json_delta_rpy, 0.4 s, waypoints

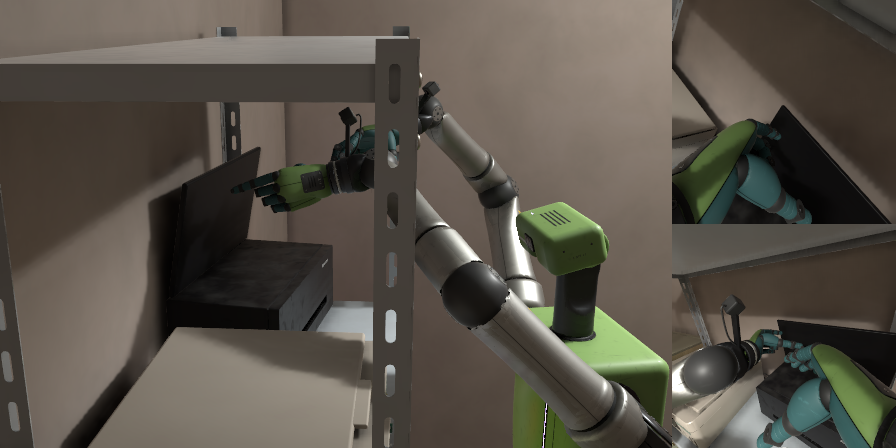R 388 -216 358, 25 69 -67, 96 -9 27, 96, tips 15 -12 123, 21 106 124, 4 106 125, -13 107 122, -28 104 102. L 594 -179 344, 64 -72 -28, -75 -66 -1, 72, tips 16 12 123, 16 -106 123, 6 -44 74, -10 -41 66, -21 -39 59. Camera 630 1161 640, -13 -96 -27, -99 13 -1

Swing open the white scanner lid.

{"right": {"position": {"x": 0.2, "y": 0.5, "z": 0.0}}, "left": {"position": {"x": -79.9, "y": 126.5, "z": -48.4}, "rotation": {"roll": 4.1, "pitch": 1.6, "yaw": -0.1}, "thumb": {"thumb_x": 0.0, "thumb_y": 0.1, "thumb_z": -0.1}, "index": {"index_x": -0.1, "index_y": -0.2, "index_z": -0.1}, "middle": {"middle_x": 0.0, "middle_y": 0.0, "middle_z": 0.1}, "ring": {"ring_x": 0.0, "ring_y": -0.1, "ring_z": -0.5}, "little": {"little_x": 0.2, "little_y": 0.1, "little_z": 0.0}}}
